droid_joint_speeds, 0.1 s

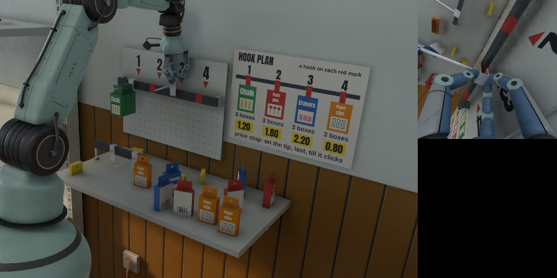R joints -4 18 71 -1 72 4, 568 31 341, 20 0 -98, 98 -1 20, 10, tips 0 -27 146, 6 3 145, -5 3 146. Torso joints 280. Base. Camera -575 -799 626, 81 48 -34, 53 -85 6

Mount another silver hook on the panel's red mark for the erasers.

[0.00, 0.04, -0.02, -0.04, -0.04, 0.01, 0.95, 0.000, 0.000, 0.000, 0.000, 0.000, 0.000, 0.000, 0.000, 0.000, 0.000, 0.000, 0.000, 0.00]
